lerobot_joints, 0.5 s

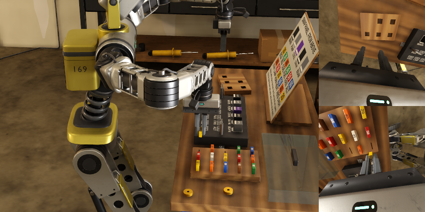R joints 114 64 -117 134 -86 79 -15, 318 -228 93, 1 0 -100, -99 13 -1, 8. L joints 109 60 -101 94 -81 94 -154, 460 327 168, 0 0 -100, -13 -99 0, 39. Torso joints 429. Base. Camera 160 -1653 913, 2 89 -46, 100 -2 0
{"right_j1.pos": 114.1, "right_j2.pos": 63.6, "right_j3.pos": -117.0, "right_j4.pos": 133.7, "right_j5.pos": -86.4, "right_j6.pos": 79.0, "right_j7.pos": -15.2, "right_grip.pos": 7, "left_j1.pos": 108.5, "left_j2.pos": 59.7, "left_j3.pos": -101.2, "left_j4.pos": 93.8, "left_j5.pos": -80.6, "left_j6.pos": 94.3, "left_j7.pos": -154.0, "left_grip.pos": 35, "t1.pos": 428.7, "forward.pos": 0.0, "left.pos": 0.0, "turn_left.pos": 0.0}

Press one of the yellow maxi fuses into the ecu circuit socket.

{"right_j1.pos": 110.7, "right_j2.pos": 34.4, "right_j3.pos": -110.6, "right_j4.pos": 119.2, "right_j5.pos": -79.1, "right_j6.pos": 74.3, "right_j7.pos": -2.3, "right_grip.pos": 0, "left_j1.pos": 108.5, "left_j2.pos": 59.7, "left_j3.pos": -101.2, "left_j4.pos": 93.9, "left_j5.pos": -80.6, "left_j6.pos": 94.2, "left_j7.pos": -154.0, "left_grip.pos": 35, "t1.pos": 429.6, "forward.pos": 0.0, "left.pos": 0.0, "turn_left.pos": 0.0}
